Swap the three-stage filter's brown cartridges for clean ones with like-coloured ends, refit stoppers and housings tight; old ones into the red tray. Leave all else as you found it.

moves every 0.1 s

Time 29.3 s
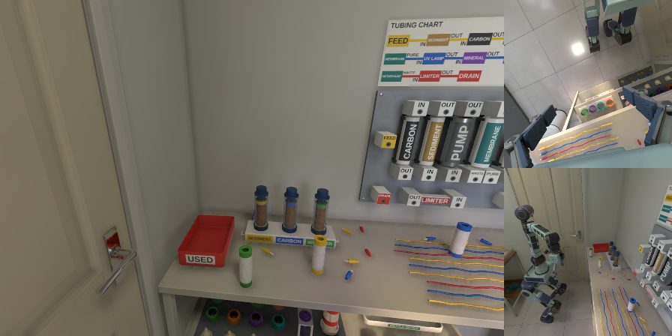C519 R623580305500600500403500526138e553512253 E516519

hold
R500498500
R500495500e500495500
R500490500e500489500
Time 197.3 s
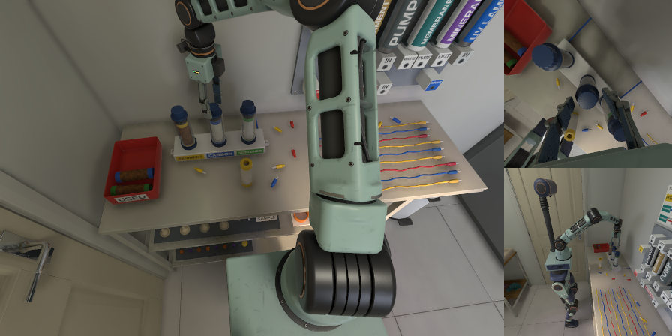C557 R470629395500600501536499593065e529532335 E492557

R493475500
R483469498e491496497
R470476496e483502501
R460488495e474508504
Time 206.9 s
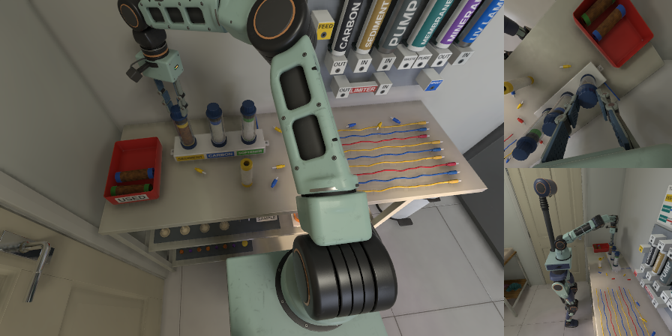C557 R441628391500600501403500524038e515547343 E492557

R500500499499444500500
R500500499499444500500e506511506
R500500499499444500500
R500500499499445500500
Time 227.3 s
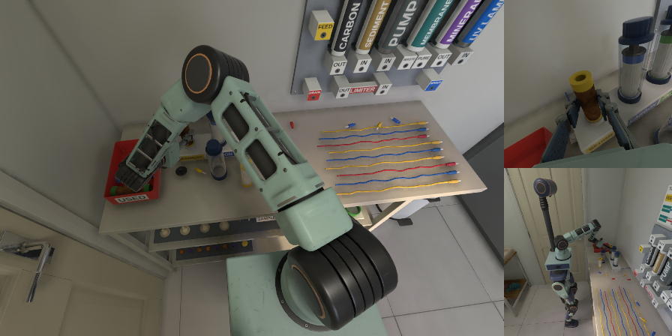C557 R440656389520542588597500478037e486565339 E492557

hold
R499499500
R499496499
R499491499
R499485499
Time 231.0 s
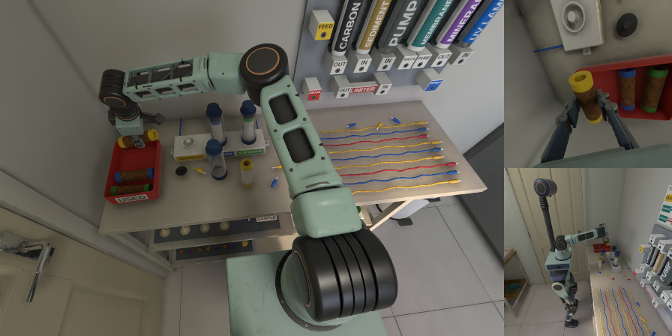C557 R405652381473592528518533407037e509572350 E492557

R488507496488510509500
R488507496487509508500
R488508496487509508500e502520502
R489509496487509508500e503521502
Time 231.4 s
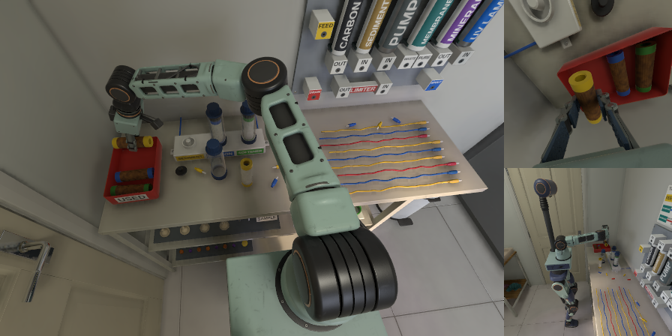C557 R399655379465593514501515401037e510579351 E492557

R491510497487510507500e501522502
R493508498490508506500e502516501
R497505499495504503500
hold
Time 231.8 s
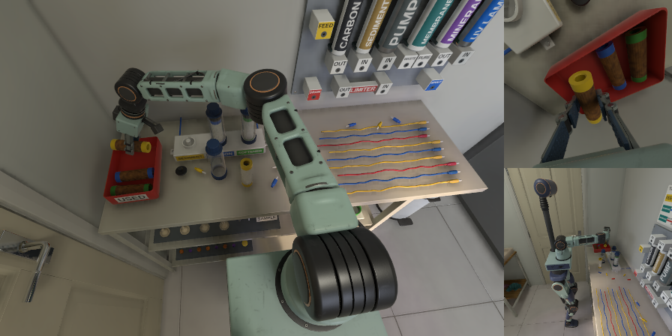C557 R397659378459591505489500401037e510586351 E492557

hold
hold
R499517501
R498533501
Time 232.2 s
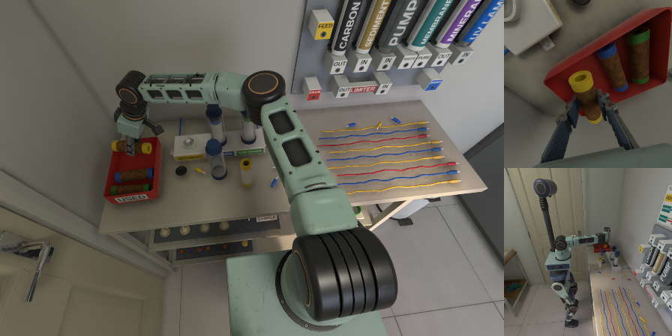C557 R396663379459591505489500401037e509586351 E492557

R497538500500499501500
R499533500e499520498
R501524500e498516499
R501515500e500510499
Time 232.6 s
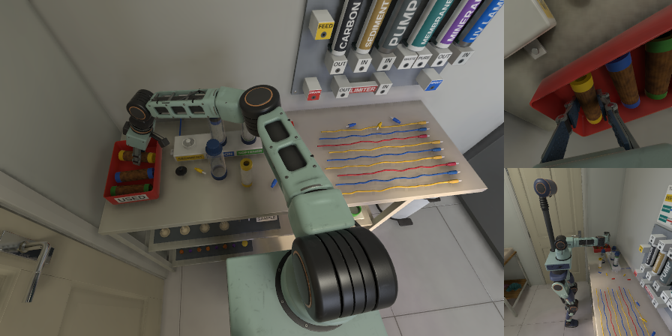C557 R396675378458591504490500400037e508595350 E492557

R501507500
hold
hold
R500502500500500499510
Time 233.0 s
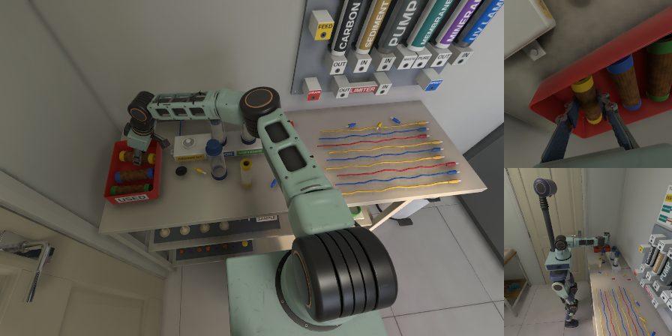C557 R396677379458591505490500400037e508596351 E492557

R500502500500500499508
R500501500500500500500
hold
R500497500
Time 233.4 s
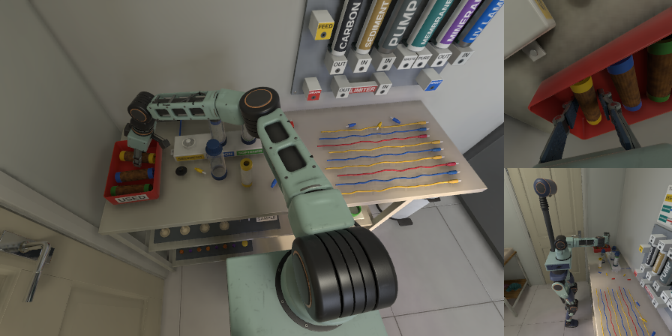C557 R396677378458591505490500400045e508596350 E492557

R500478500
R502457499500500500520
R512452495502496498500e514472505
R522459491503491496500e522475504
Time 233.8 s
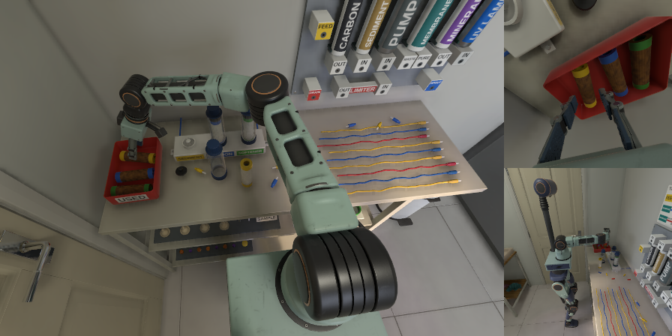C557 R398663378459591505492502400052e511587352 E492557

R532466487504488495500e527476505
R539470484504486494500
R543473484504485494500
R545478483504485494500e535479500
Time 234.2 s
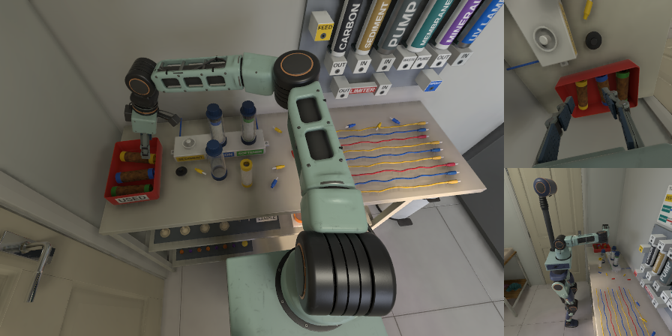C557 R417649370466594504515510402065e525576353 E492557

R545478483504485494500e535481498
R546478483503484494500e534482496
R547479484503484493500e535481494
R548481484503484493500e534484493
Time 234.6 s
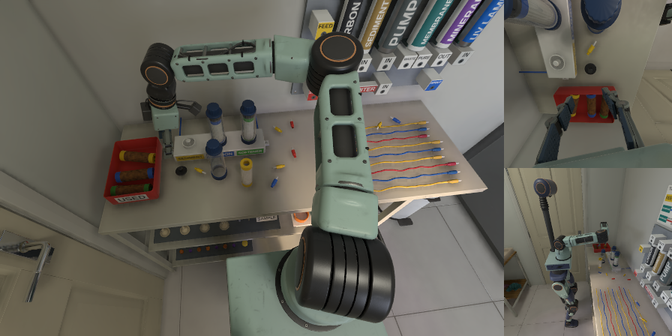C557 R437639363474596504538514409065e541567351 E492557

R548482485502484494500e533487492
R548484485502484494500e535488490
R550485487502484493500e535488488
R551486487501484493500e535490486
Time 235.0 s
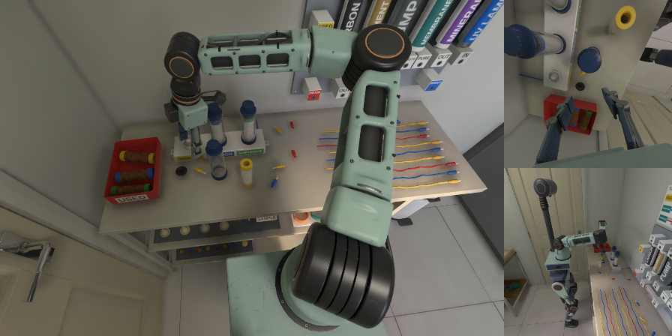C557 R458632357482598503559514421065e557562347 E492557

R551489489501484494500e535494485
R552491491501484494500e536495483
R552494493501484494500e536498482
R551499495500484494500e534502482
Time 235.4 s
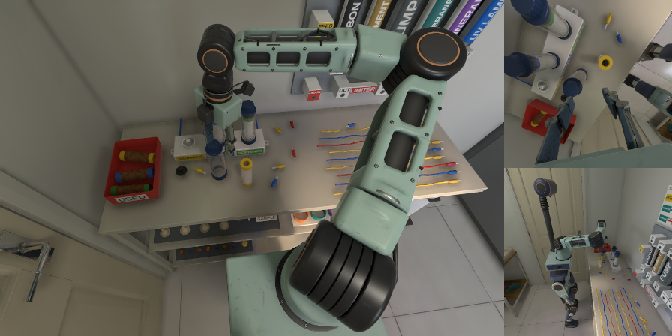C557 R481629354490599502577510437065e574559339 E492557

R548511499500484494500e531508484
R543524502500484494500e525514488
R528536502499485494500e511518498
R514541501499486494500e500518506
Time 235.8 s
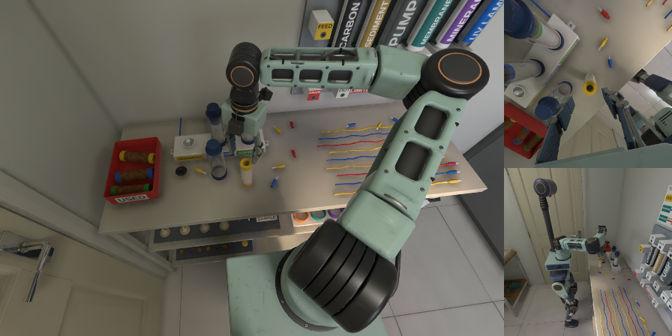C557 R496640354497600500590502457065e584565334 E492557

R505528500500491496500e496511506
hold
R500500500
hold
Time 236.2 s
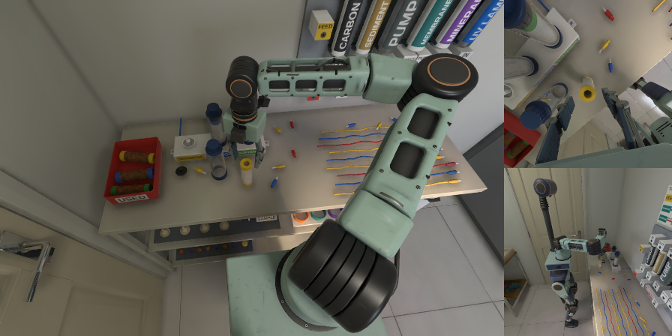C557 R497645354500600500592500462065e583568336 E492557

hold
hold
R500516500
R500530501500500500487
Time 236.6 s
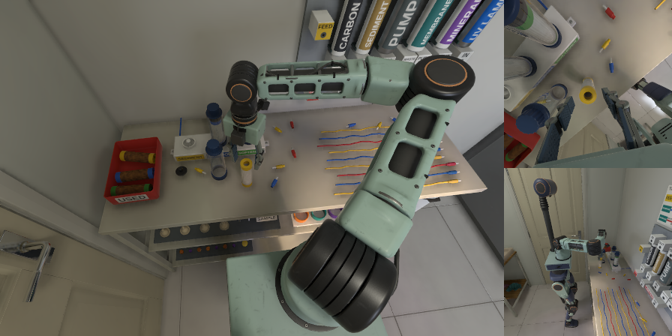C557 R497648354500600500592500461065e583569336 E492557

R500526501e501515503
R500514500
hold
R500501500
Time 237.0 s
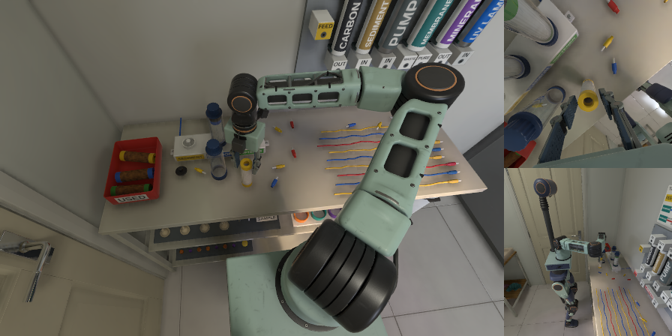C557 R497655354500600500592500461052e583573337 E492557

hold
R500500500500500500460
R500500500500500500460
R500500500500500500460
R500500500500500500460
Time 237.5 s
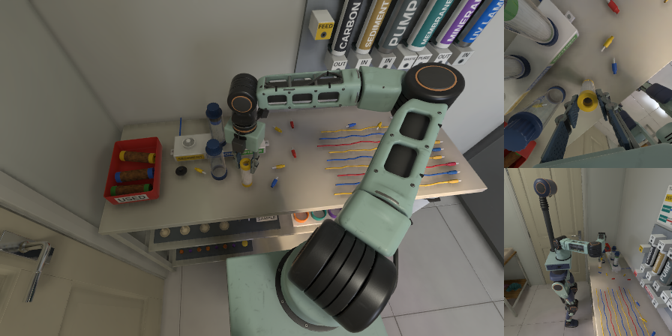C557 R497655354500600500592500461038e583573337 E492557

R500500500500500500490
R500500500500500500490
R500500500500500500490
hold
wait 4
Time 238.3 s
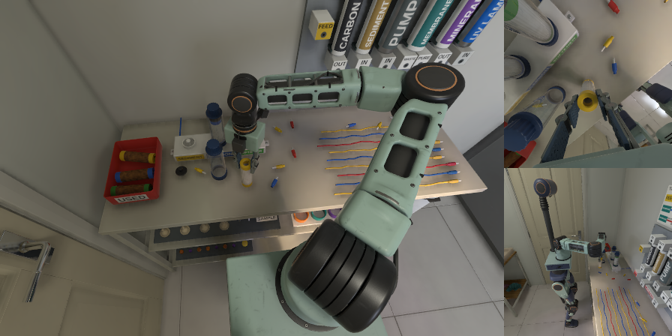C557 R497655354500600500592500461037e583573337 E492557

R491488494500498500500
R480477487500496500500
R468479482500494500500e473490514
R460487480500493500500e464496519
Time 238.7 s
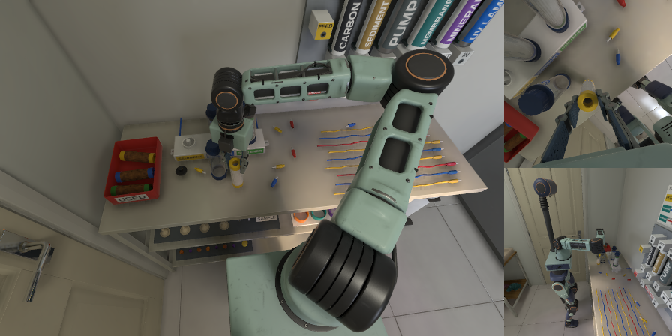C557 R487648349500600501595500468037e577569340 E492557

R455490483500492500500e457496520
R453488488500492500500e454495518
R453486496499492500500e455495515
R454484505500492501500e456497512
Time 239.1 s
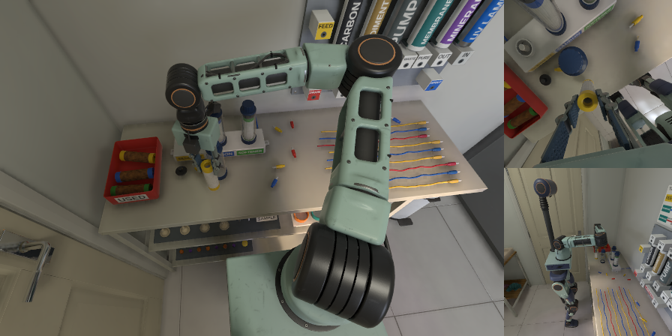C557 R466642345501600500598499480037e557567348 E492557

R458484516500492501500
R463484525500492501500
R469485534500491501500
R474487541501491501500e473502503
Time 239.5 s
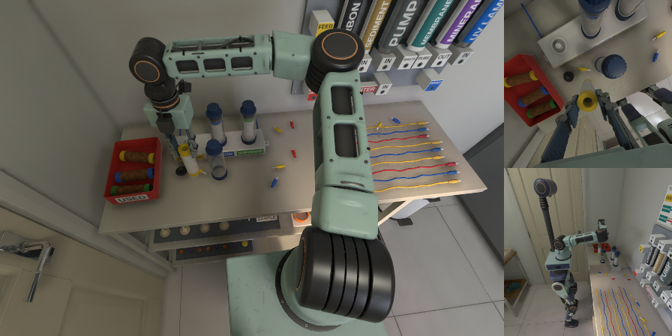C557 R452636354500600499600500491037e541566351 E492557

R479491545501492500500e476504502
R483494547501492500500e476506502
R487496549502492501500e479504501
R490499549502492501500e478507501
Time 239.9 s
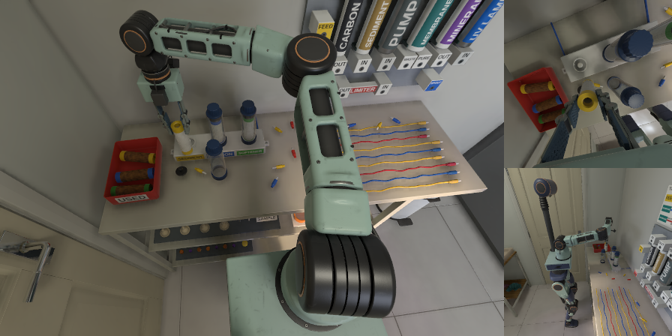C557 R444633374500600499600500503037e529568352 E492557

R492505546501493500500
R493509540501494500500
R497507525502496500500
R500502509
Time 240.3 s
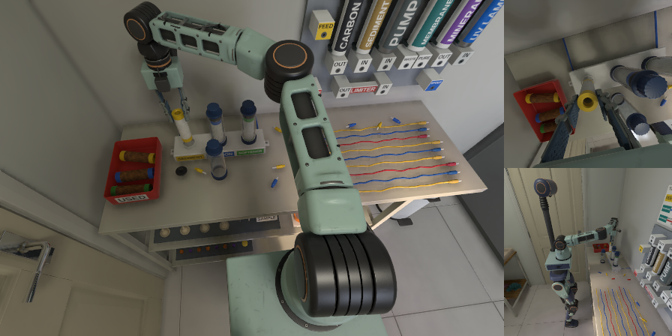C557 R441635390500600500599500512037e520571352 E492557

hold
hold
R501508501500500501500
R501514501500500502500
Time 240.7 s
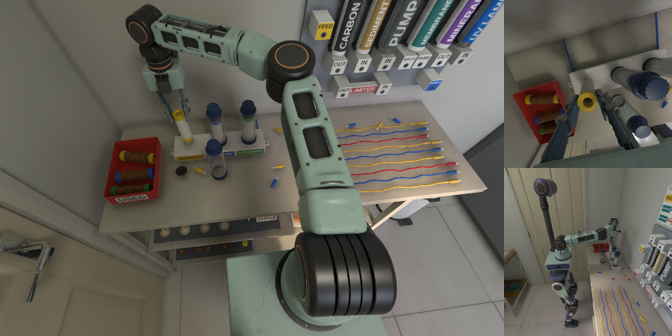C557 R441637391499600501599501513037e521571352 E492557

R501514500
R500510500
R500512500e499509502
R500516500
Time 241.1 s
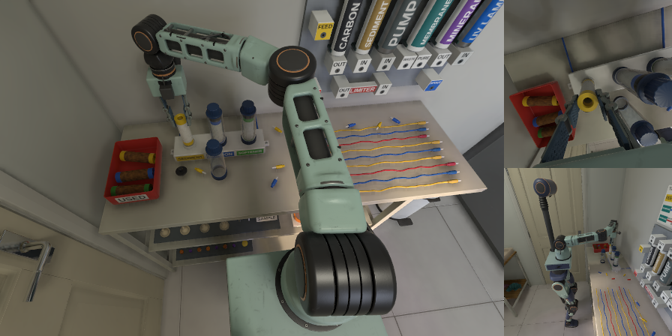C557 R441642391498600501599501513037e522574353 E492557

R500520500
R500521500
R500515500
hold
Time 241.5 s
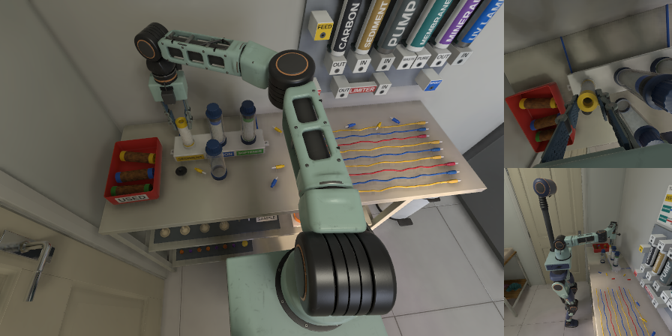C557 R441645391498600501599502512037e522576354 E492557

hold
R500505500
R500500501
R500499501
R500498500
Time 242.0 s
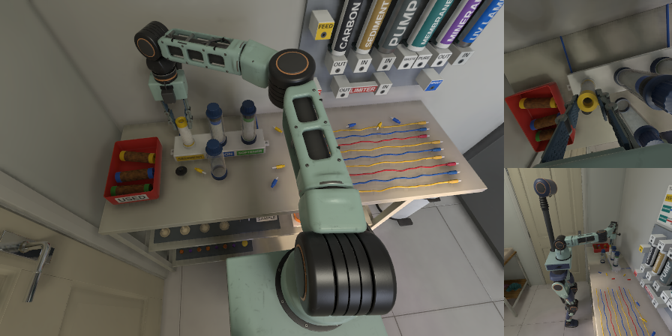C557 R441645391499600500599501513037e522576353 E492557

hold
hold
R500499500500500500514
hold
hold
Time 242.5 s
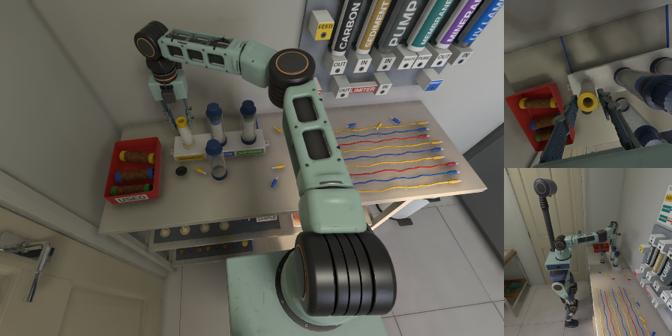C557 R441645391498600501599501513050e522575353 E492557

hold
R501490499
R501471496500502500500e500489499
R500470486500507500486
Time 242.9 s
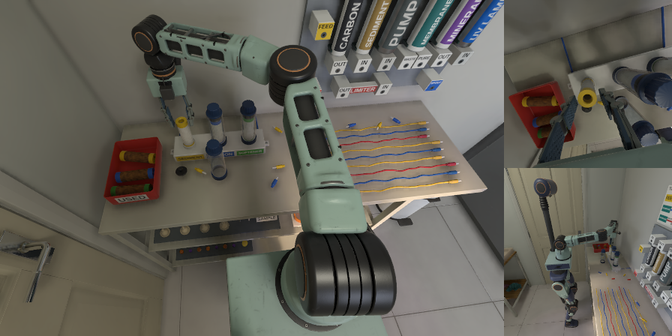C557 R441641391499600501599501512052e522573352 E492557

R499489473500513500500
R498510467499516499500
R496524468499517499500e505508502
R495531473499518499500e502512502
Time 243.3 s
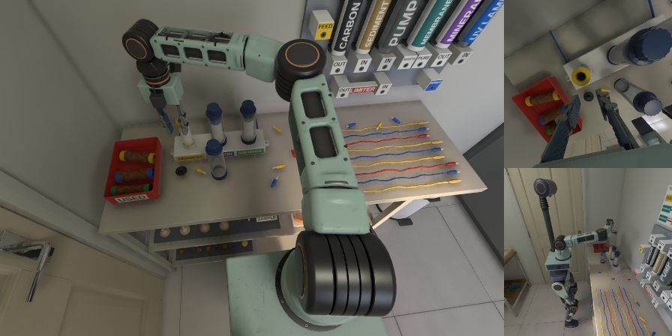C557 R440640378499600501599501489038e526572353 E492557

R494535477499518500500e499514502
R493536480500518500500e496516502
R492537481500518500500e493518502
R493538484500518500500
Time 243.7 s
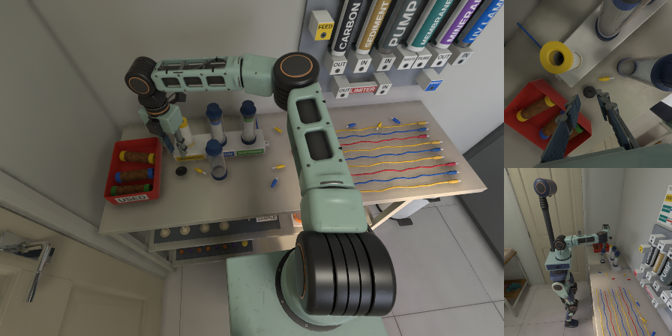C557 R437656369500600501593501463038e524579353 E492557

R495538488500517500500
R496529491500513500500
R498513496500506500500
R500502499
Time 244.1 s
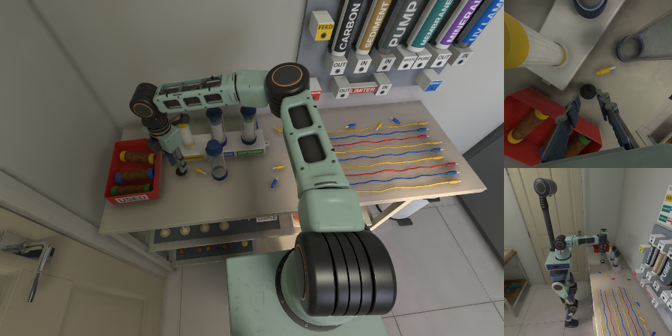C557 R436668365500600501584501446038e522583353 E492557

hold
hold
R500509501e501507500
R500516501500500500491e500513501
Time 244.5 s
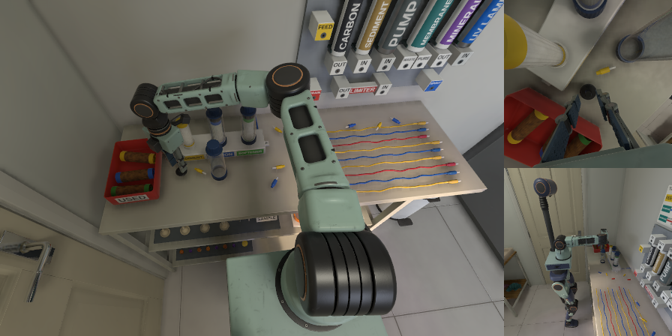C557 R436669365500600501584501446038e522584354 E492557

R500516501e499511501
R500510501
R501506499
hold
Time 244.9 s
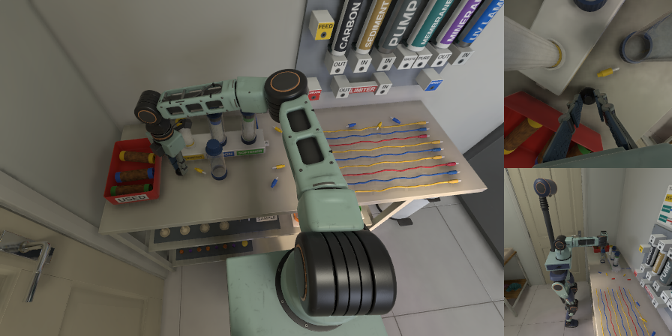C557 R436674365500600501584500446029e522587354 E492557

R500500500
R500500500500500500471
hold
hold
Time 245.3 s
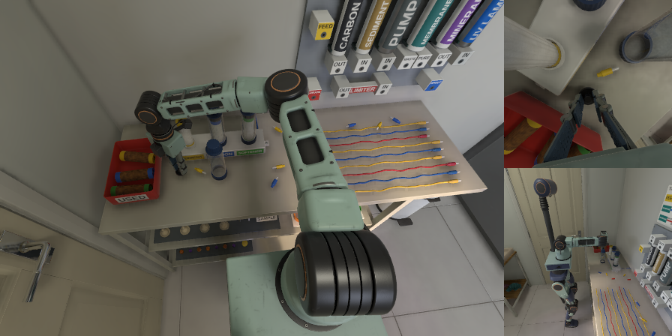C557 R436674365500600501584501446023e522587354 E492557

hold
hold
hold
hold
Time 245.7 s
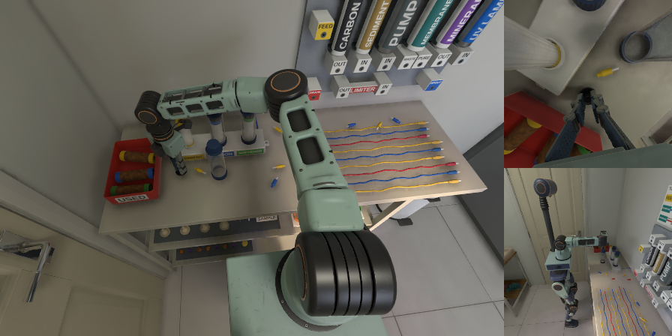C557 R436674365500600501584501446014e522587354 E492557

hold
R500479502500495500500
R501458504500489500500e504479500
R503449507500486500500e507475499
